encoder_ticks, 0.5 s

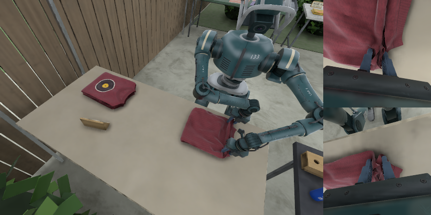R joints 65 -16 -102 87 -110 98 107, 242 113 819, 0 -25 -97, 0 97 -25, 23. L joints 78 39 -104 90 92 -57 -130, 474 134 819, -1 -28 -96, -1 96 -28, 23. Torso joints 409. Base. Camera 985 -37 1661, -57 -29 -77, -48 88 2
2784,1869,889,3043,800,3168,3264,23,2938,2489,869,3075,3090,1400,565,23,409,0,0,2048

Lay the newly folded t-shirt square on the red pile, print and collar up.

2784,1867,881,3034,813,3188,3262,10,2933,2479,872,3073,3086,1408,573,9,409,0,0,2048
